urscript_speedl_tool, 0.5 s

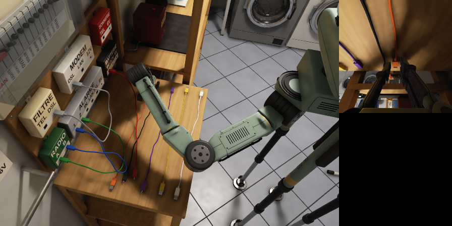R -45 839 797, 13 82 56, -97 0 22, 23. Base. Camera 873, 5 79 61, 100 -6 0

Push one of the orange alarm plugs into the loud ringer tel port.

speedl(in_tool([0.005, 0.000, 0.010, 0.00, 0.00, 0.00]), a=5)
rq_move(255)
set_base([0.000, 0.000, 0.000])
